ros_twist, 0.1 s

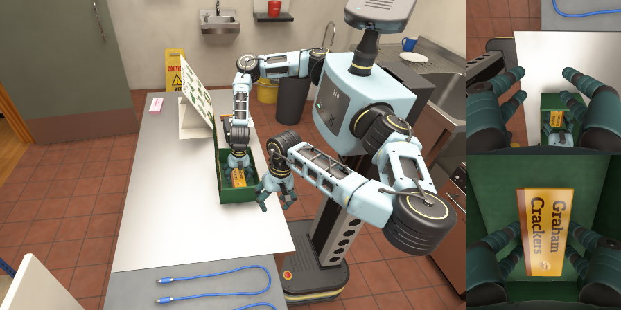R 407 -40 22, 0 0 -100, -100 0 0, 53, tips 19 -33 131, 19 36 131, -19 35 131, -19 -34 131. L 345 239 195, 0 0 -100, 100 0 0, 46, tips 18 32 131, 19 -31 131, -19 -32 131, -19 31 131. Base. Camera 548 727 834, -11 -74 -66, -99 13 2

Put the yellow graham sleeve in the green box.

right_twist: {linear: {x: 0.000, y: 0.000, z: 0.000}, angular: {x: 0.00, y: 0.00, z: 0.00}}
right_gripper: {position: 0.058}
right_thumb: {thumb_x: 0.000, thumb_y: -0.024, thumb_z: 0.000}
right_index: {index_x: 0.000, index_y: 0.024, index_z: 0.001}
right_middle: {middle_x: 0.000, middle_y: 0.024, middle_z: 0.001}
right_ring: {ring_x: 0.000, ring_y: -0.024, ring_z: 0.001}
left_twist: {linear: {x: 0.000, y: 0.000, z: 0.000}, angular: {x: 0.00, y: 0.00, z: 0.00}}
left_gripper: {position: 0.047}
left_thumb: {thumb_x: 0.000, thumb_y: 0.000, thumb_z: 0.000}
left_index: {index_x: 0.000, index_y: 0.000, index_z: 0.000}
left_middle: {middle_x: 0.000, middle_y: 0.000, middle_z: 0.000}
left_ring: {ring_x: 0.000, ring_y: 0.000, ring_z: 0.000}
cmd_vel: {linear: {x: 0.000, y: 0.000}, angular: {z: 0.00}}
